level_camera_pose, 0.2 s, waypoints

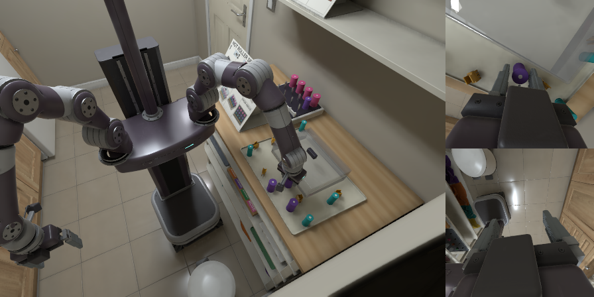R -481 698 159, 0 100 0, -86 0 -51, 94. L 272 784 456, 22 96 19, 68 -1 -73, 42. Base. Camera 840, 0 79 62, 100 0 0
R380674290500600500414500449094 L568696364522596519568499427042 B500500500

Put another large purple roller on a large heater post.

L568696364522596519568499427002
